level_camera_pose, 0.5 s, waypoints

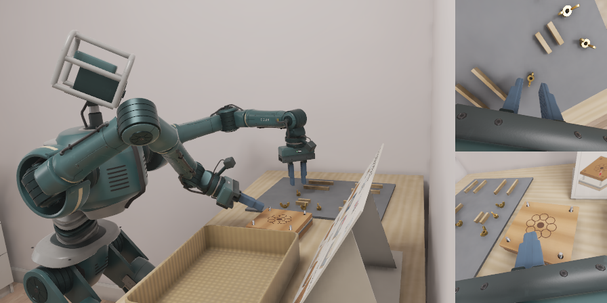R 52 422 1125, 86 52 -1, -1 1 -100, 0. L 197 431 1355, 0 100 0, -98 0 -20, 28. Base. Camera 493, -2 22 97, 100 9 0
R513606531586552499499501400000 L549608589500600500402500480028 B500500500

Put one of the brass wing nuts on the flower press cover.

R513607532586551500500500400000 L550610590498600501401498484028
